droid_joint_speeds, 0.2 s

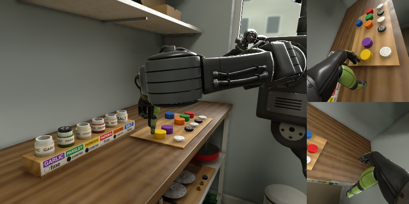R joints 87 78 -60 113 -101 85 -147, 453 -368 256, 0 -1 -100, 100 0 0, 96, tips 15 -12 123, 21 106 124, 4 106 125, -13 107 122, -28 104 102. L joints 64 82 -71 122 85 -49 -3, 406 276 81, 1 0 -100, -74 68 0, 62, tips 15 -8 125, 24 -84 125, 7 -85 125, -10 -40 66, -21 -39 60. Torso joints 422. Base. Camera -132 811 333, 69 -69 -21, -70 -71 2

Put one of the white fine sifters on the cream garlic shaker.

[0.01, -0.01, 0.01, -0.01, 0.01, 0.02, 0.00, 0.00, 0.000, 0.000, 0.000, 0.000, 0.000, 0.000, 0.000, 0.000, 0.000, 0.000, 0.000, 0.000, 0.000, 0.000, 0.000, 0.06, -0.27, -0.24, 0.48, -0.58, -0.02, 0.62, 0.36, 0.000, 0.000, 0.000, 0.000, 0.000, 0.000, 0.000, 0.000, 0.000, 0.000, 0.000, 0.000, 0.000, 0.000, 0.000, -0.005, 0.000, 0.000, 0.00]
